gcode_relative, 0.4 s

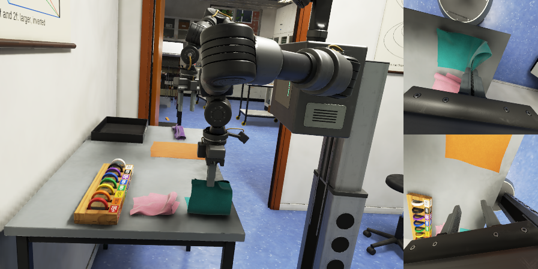R 468 -168 242, 0 1 -100, -84 -54 0, 44. L 363 250 110, 0 -8 -100, -10 99 -8, 3. Base. Camera 406 1113 464, -1 -97 -25, -100 -1 9

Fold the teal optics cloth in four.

T2 G91 G1 X0.6 Y-7.2 Z1.8 A3.6 B0.2 C0.0 S0.3
